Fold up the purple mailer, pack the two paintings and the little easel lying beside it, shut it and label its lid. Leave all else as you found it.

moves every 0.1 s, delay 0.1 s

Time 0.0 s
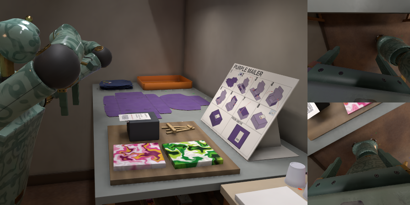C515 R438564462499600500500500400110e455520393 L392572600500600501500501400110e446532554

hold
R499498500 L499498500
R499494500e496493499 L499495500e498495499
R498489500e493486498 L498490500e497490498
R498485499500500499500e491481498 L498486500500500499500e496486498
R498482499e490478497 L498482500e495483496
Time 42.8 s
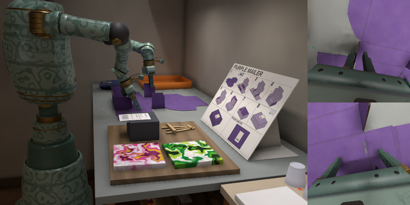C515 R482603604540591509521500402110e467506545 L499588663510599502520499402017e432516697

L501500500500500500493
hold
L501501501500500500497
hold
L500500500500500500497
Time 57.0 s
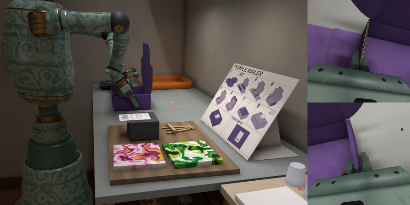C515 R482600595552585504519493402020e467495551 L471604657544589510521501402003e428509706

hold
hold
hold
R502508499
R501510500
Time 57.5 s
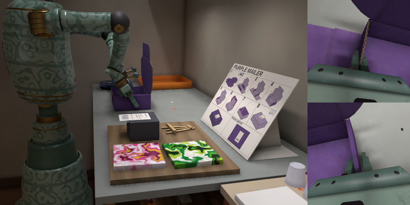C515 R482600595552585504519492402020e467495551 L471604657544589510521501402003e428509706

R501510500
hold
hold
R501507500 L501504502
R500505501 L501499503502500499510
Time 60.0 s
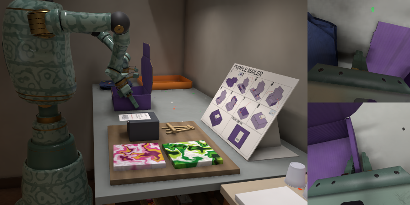C515 R482600595551586504520493402020e467496551 L453605702500600502520502402000e405504729

L502503492500508500500
L503503487500506500500
R500505500 L503503485500502499500
L502503488500501493500
L501502492501501487500e485506509
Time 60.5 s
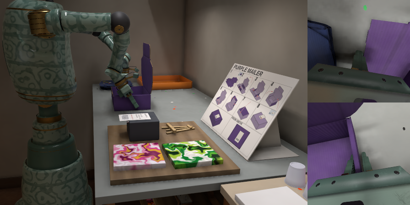C515 R481600596551586504520493402020e467496551 L454605699500600503513503401000e407504728

L501502494501500484500e478511512
L501502495501499485500
L501502495500493490500
R500506499 L501502495498487497500
L501499495498490502500
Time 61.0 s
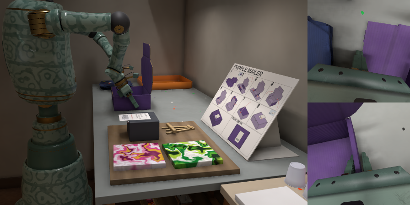C515 R481600595552586504520492402020e467496552 L454605698524597508518504402000e398507732

L501494495498496504500
L502488494497499506500
L502485492496500508500
L502486491497501507500
L503487490497501507500
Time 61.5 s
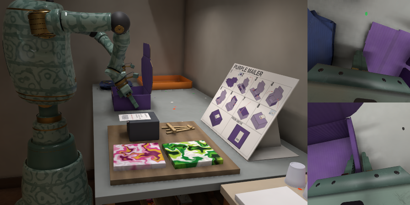C515 R481600595551586503520492402020e467496552 L454602698516598508527503404000e400504731

L504484486496502508500
L505481479496503508500
L506484471493504505500
L507490465489504501500
L507500463484503498500
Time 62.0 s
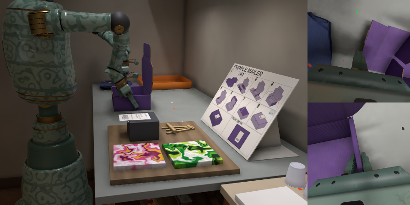C515 R481600595552586504520492402020e467496551 L456592691502600501523501403000e405500729

L506512467480502497500
L504520482478501496500
L501526495479500496500
L500526502486500497500
L500517504496500498500
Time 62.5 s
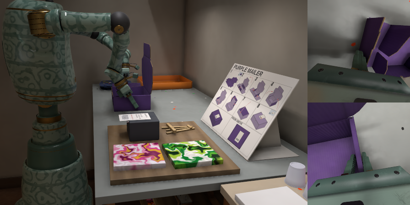C515 R481600595552585504520492402021e467496551 L458598678506594467519467407000e401510730

L499511504509500501500
L499507504521500504500
L501504503526500505500
L502502502526500505500
L502501499517500503500
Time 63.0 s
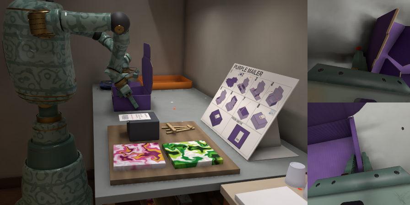C515 R481600595552585504520492402021e467496551 L457604680503599487519487403000e408509726

L502500495
L502500496
hold
hold
L500500500
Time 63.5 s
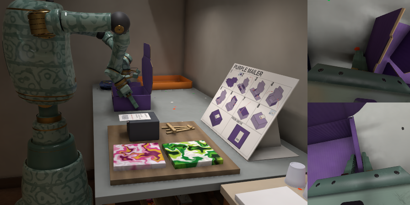C515 R481600595552585504520492402021e467496551 L458605679500600502519501402000e415508721

hold
L501500498
L501500497
L501500497
hold
hold
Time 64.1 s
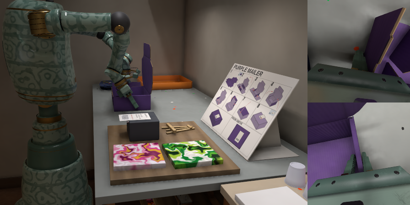C515 R481600595552585504520492402021e467496551 L458605679500600502519502402000e416508720

hold
R501505502 L501500498500500500500
R501504502e500506505 L501499498e503499499
Re502506504 Le502501501
Re503507504 Le501505504
Re504507504 Le501507505
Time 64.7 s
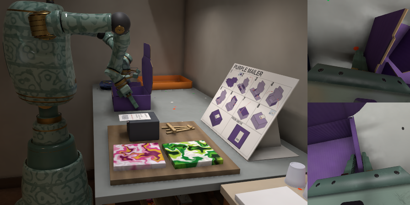C515 R481600595552586504520492402021e467496551 L458604679500600502519502402000e416508720

Re504508504 Le501507506
Re504508504 Le501507506
Re504508504 Le501508505
R501505501e503508505 L501500499e501507504
Re503507505 L501501498e501506503
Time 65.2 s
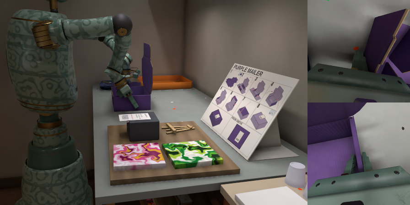C515 R481600595552586504520492402021e470498550 L458605679500600502519502402000e416512724

R501506501 Le502504501
hold
hold
hold
hold
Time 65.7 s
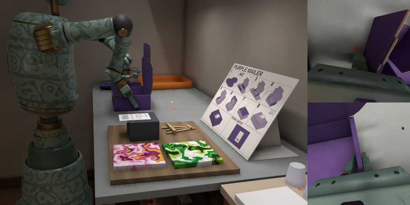C515 R481600595552586504520492402021e470498549 L458605678500600502519502402000e416513725

L501497498
L501494497
L501490497497500500500
L501488497494500499500
L501487497490500496500
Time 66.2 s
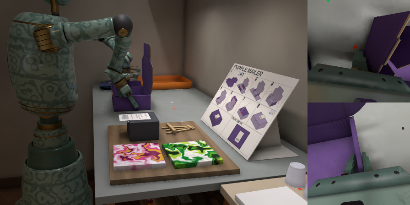C515 R481600595552586504520492402021e470498549 L458602678500600501519501402000e416512726

L501485496485499492510
L503481493479498488500
L506478488476497484523
L510477481478496483500
L513480473484495484517
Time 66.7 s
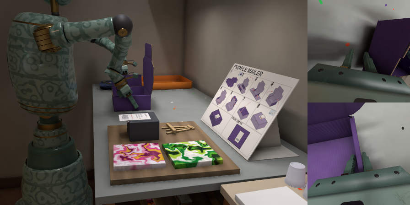C515 R481600595552586504520492402021e470498549 L460591674521592467519463409031e398514736

L514484469495495487500
L513489468505495491507
L513495469515496494500
L512501474522496495500
L509509481525497497505
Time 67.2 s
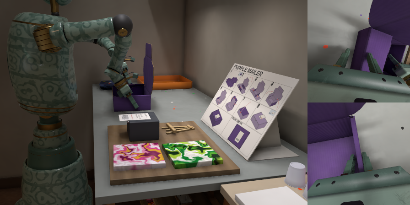C515 R481600595551586503519492402022e470498549 L467585658541588475518465408053e404516733

L506515492527498498494
L503516502523498496500
L500517506517499495481
L499518507510499496500e516496482
L498523510506499498463e516483480
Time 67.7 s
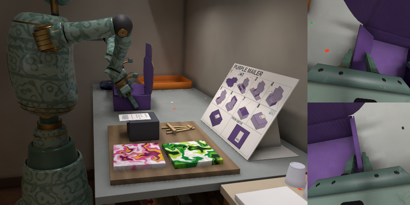C515 R481600595552586503519492402020e470499550 L468591654550586509520499402036e427512715

R502505500 L500515506503500498500e515477479
L500512505e511486482
L500511504e507496489
hold
hold
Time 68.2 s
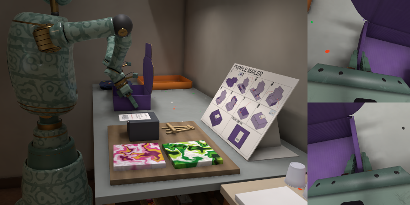C515 R481600596552586503519492402020e470499550 L468594656553584510519500402010e431504708

hold
hold
L500509501502498501511
hold
L502506502
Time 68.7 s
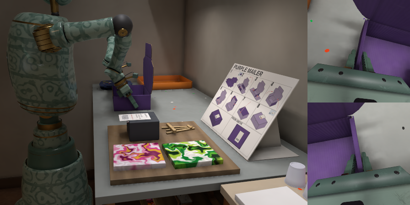C515 R481600596552586503519492402020e470499550 L468596656552585511520501402020e432505708

L500502506504499501500
L499502510509500502500
L499504510509500502500
L499505508
L499508506
